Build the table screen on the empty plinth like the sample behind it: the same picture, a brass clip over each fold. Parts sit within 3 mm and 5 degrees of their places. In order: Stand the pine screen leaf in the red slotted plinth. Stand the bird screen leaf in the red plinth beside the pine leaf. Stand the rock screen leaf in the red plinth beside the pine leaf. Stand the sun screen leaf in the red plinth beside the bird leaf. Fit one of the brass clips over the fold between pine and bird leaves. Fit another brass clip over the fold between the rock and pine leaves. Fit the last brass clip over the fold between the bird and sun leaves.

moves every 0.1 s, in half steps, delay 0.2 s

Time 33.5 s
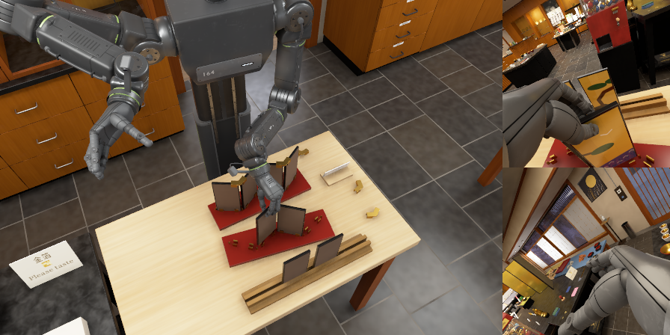C553 R440634360554512417416506446081t513490603i518589604m503590605r489590602l476588586e374611443 L505756401490594467426515566004t513470604i520454605m506454605r491465547l482465543e523734499

L501510503
L503514504
L503514504
hold
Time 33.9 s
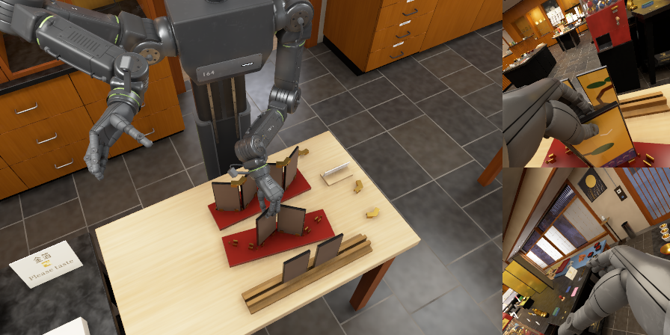C553 R440634360554512417416506446081t513490603i518589604m503590605r489590602l476588586e374611443 L505758400490594467426515566004t513470604i520454605m506454605r491465547l482465543e523734499

L501504503
hold
hold
hold
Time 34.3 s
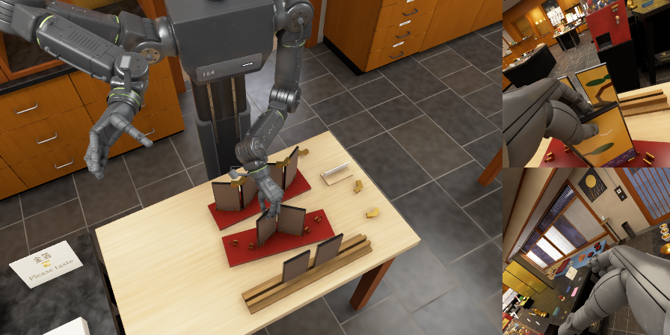C553 R440634360554512417416506446081t513490603i518589604m503590605r489590602l476588586e374611443 L505760401490594467426515566004t513470604i520454605m506454605r491465547l482465543e523734500

L501504503
L501508503
L501512503
L501512503t501492498i499504499m500503499r500499500
L501508503502500501500t500497500i500501500m500501500
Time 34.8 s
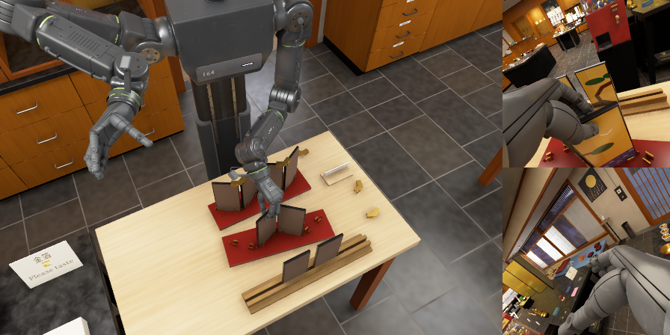C553 R440634360554512417416506446081t513490603i518589604m503590605r489590602l476588586e374611443 L505761401490594467426515566004t513470604i520454605m506454605r491465547l482465543e523734500

Lt500501500i500499500m500499500r500501500
Lt500501500i500499500m500499500r500501500
Lt500502500i500498500m500498500
Lt500502500i500497500m500497500
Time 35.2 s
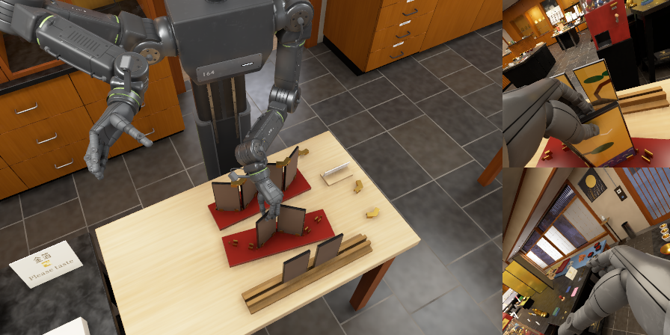C553 R440634360554512417416506446081t513490603i518589604m503590605r489590602l476588586e374611443 L505762401490594468426514566006t513472605i520453606m506453606r491465547l482465543e523734500

Lt500505500i500493500m500494500r500500501l500501501
Lt500503500l500500502
Li500496500r500501505l500501503
Lr500501504l501502505
hold
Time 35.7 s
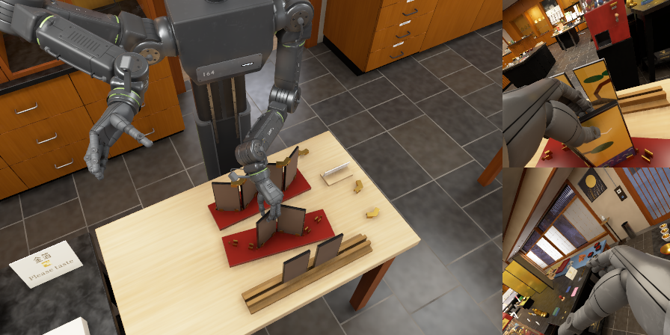C553 R440634360554512417416506446081t513490603i518589604m503590605r489590602l476588586e374611443 L505762401490594468426514566016t513476605i520447606m506448606r491465548l481465544e523734500

Lr500499503l500500502
Lr500499503l500500501
Ll500500501
Ll501501502
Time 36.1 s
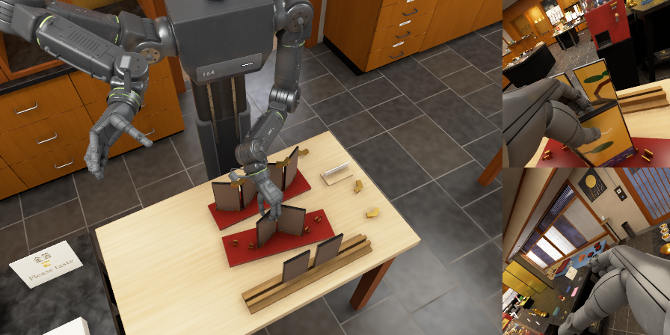C553 R440634360554512417416506446081t513490603i518589604m503590605r489590602l476588586e374611443 L505762401490594468426514566017t513476605i520446606m506446606r491466552l482467548e523734500

Lr500500501l500500501
Lr500501501l500500501
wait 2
L502486501
L502470501
L502452501
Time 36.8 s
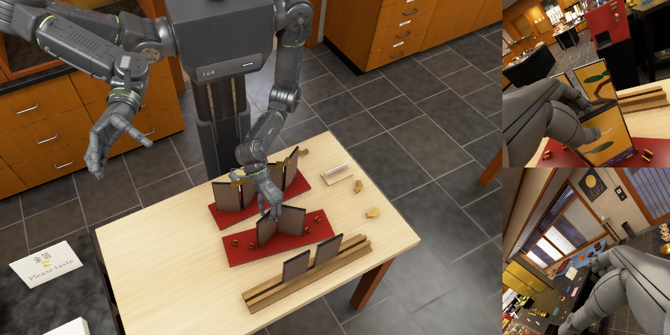C553 R440634360554512417416506446081t513490603i518589604m503590605r489590602l476588586e374611443 L505762401490594468426514566017t513476605i520446606m506446606r492466556l482467550e523734500

L504440497498502499500t500501500i500499500m500498500
L512438484498506499500t500503500i500497500m500496500
L524446465497510498500
L540460438496516495500e537492443
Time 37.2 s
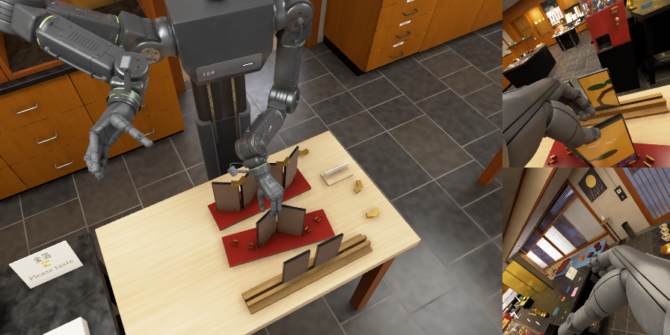C553 R440634360554512417416506446081t513490603i518589604m503590605r489590602l476588586e374611443 L505754400490594468427515566018t513476605i520445606m506445606r492466556l482467550e522734499

L552476417494520494500e552486433
L562490402494524494500
L565500397491526495500
L563510400490528497500e585464426
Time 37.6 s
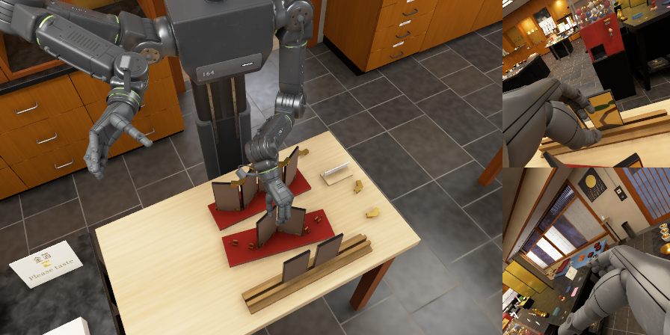C553 R440634360554512417416506446081t513490603i518589604m503590605r489590602l476588586e374611443 L512748388489594467434518573024t512479605i520443606m506442606r492466556l482467550e528733490

L558520409492526498500e598456429
L548534431494518499500e577462445
L536548456496512500500e539476467
L519554479e510492487
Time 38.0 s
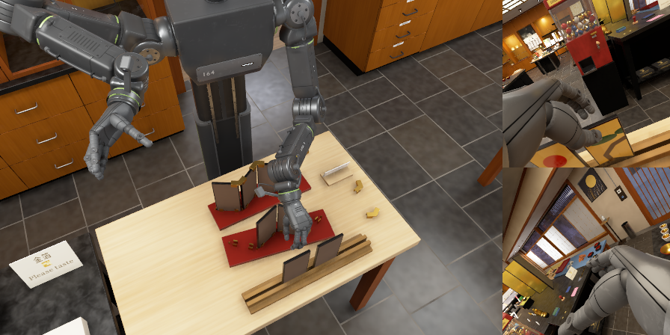C553 R440634360554512417416506446081t513490603i518589604m503590605r489590602l476588586e374611444 L522750371486593465447523582024t512479605i520443606m506442606r492466556l482467550e541727478

L507552495e495500497
L501546503e490502501
L500538504e490502501
L501524503
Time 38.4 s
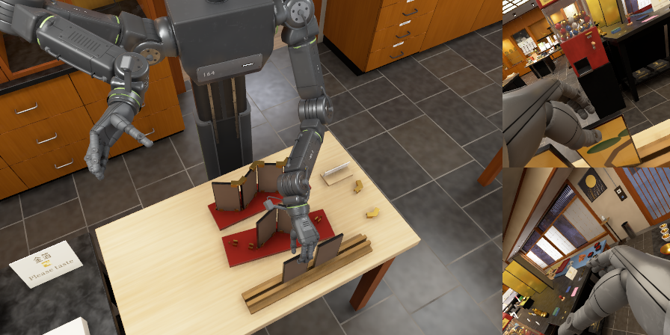C553 R440634360554512417416506446081t513490603i518589604m503590605r489590602l476588586e374611444 L525759366485592464450524583024t512479605i520443606m506442606r492466556l482467550e546724474

hold
hold
hold
hold
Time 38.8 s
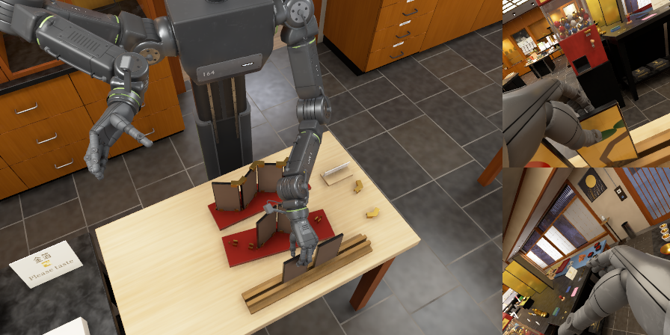C553 R440634360554512417416506446081t513490603i518589604m503590605r489590602l476588586e374611444 L525763366484592464450524583024t512479605i520443606m506442606r492466556l482467550e544725474

Lt500497500i500502500m500503500
L503496504t500495500i500504500m500504500
Lt500493500i500507500m500506500
Lt500493500i500507500m500506500
Lt500494499i500507499m500506499
Lt500494499i500507499m500506499
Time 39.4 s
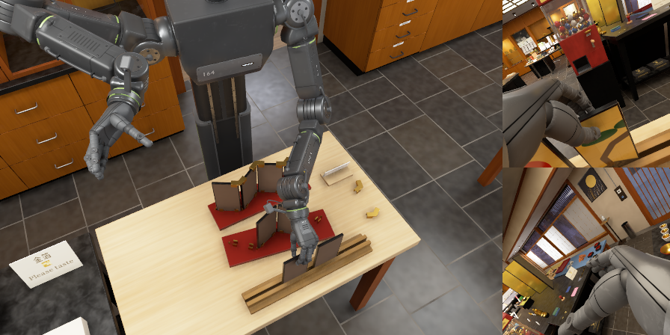C553 R440634360554512417416506446081t513490603i518589604m503590605r489590602l476588586e374611444 L525763367485592464450524583014t513474605i520448606m506447606r492466556l482467550e544725474

Lt500494500i500506500m500506500
Lt500499500i499501500m500503500
Lt501495498i499502499m499501499r500500499
Lt501490496i498504497m499503497r500500498l501500498
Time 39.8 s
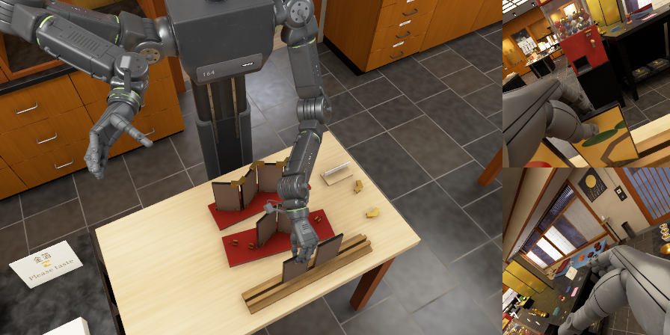C553 R440634360554512417416506446081t513490603i518589604m503590605r489590602l476588586e374611444 L525763367485592464450524583005t512470605i521453606m506452606r492466556l482467550e545725474

Lr500500497
L502496501t501490497i499506498m500505498
L501484503r500500498l501500498
L501468503r500500498
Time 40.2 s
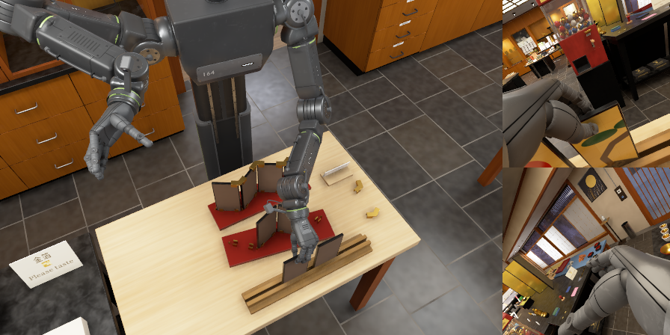C553 R440634360554512417416506446081t513490603i518589604m503590605r489590602l476588586e374611444 L525763367484592464450524583004t512469604i520452605m505452605r492467553l482467548e545725474

L501454503r500500498l500500498
L500446504
L495442513500498500500r500500498l500500498
L488446525500496500500e517498503
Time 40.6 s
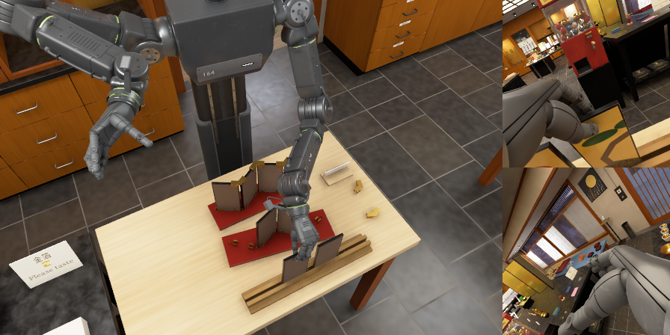C553 R440634360554512417416506446081t513490603i518589604m503590605r489590602l476588586e374611444 L525758367484592464450524583004t513470605i520453606m506453605r492467551l482467546e545725474

L476464551502492501500e520504518
L472482574502490501500r500499498l500499498
L489496585503488502500
L518504586503486502500e505524569
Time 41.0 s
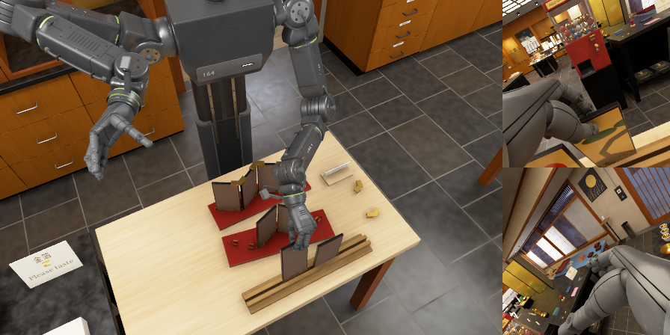C553 R440634359554512417416506446081t513490603i518589604m503590605r489590602l476588586e374611444 L522750372486592464448524582004t512470605i520454605m506453605r492467550l482467545e548725475

L558506576503484504500e525514569
L593508566504484505500
L613508559505484503500r500499499l500499499
L617508561505484503500
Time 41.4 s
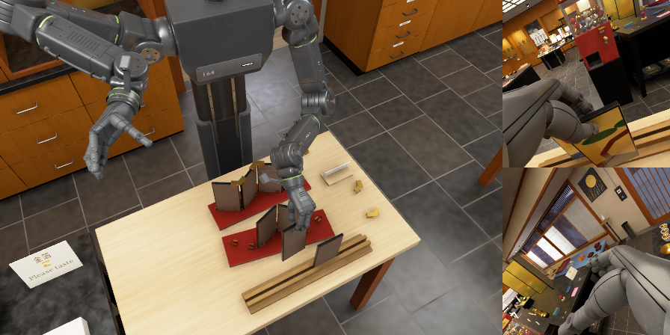C553 R440634360554512417416506446081t513490603i518589604m503590605r489590602l476588586e374611444 L527750386487592464440522577004t512470605i520454605m506453605r492466548l482466543e550728486

L600506570503482502500
L576504584503482502500e542488576
L537504592503482502500r499499500e523492577
L505504593503484502500e505498572
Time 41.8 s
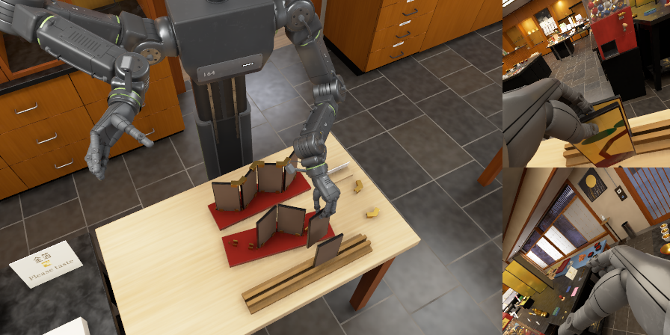C553 R440634359554512417416505446081t513490603i518589604m503590605r489590602l476588586e374611444 L546751397488593465432518571004t512470605i520454605m506453605r492465547l482465542e559727499

L487504575502488501500
L482502552503492499500
L486502529
hold
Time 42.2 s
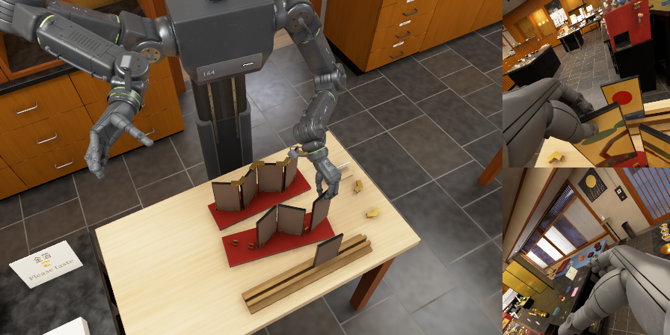C553 R440634360554512417416505446081t513490603i518589604m503590605r489590602l476588586e374611444 L547752412491593466426517565004t512470605i520454605m506453605r491464547l482465542e562726512

hold
hold
hold
hold
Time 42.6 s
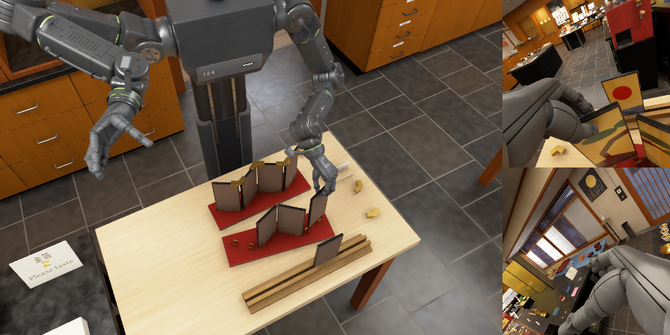C553 R440634360554512417416506446081t513490603i518589604m503590605r489590602l476588586e374611443 L546752414491594467425516565004t512470605i520454605m506453605r491464547l482465542e560727514

hold
hold
L499500502
hold
hold
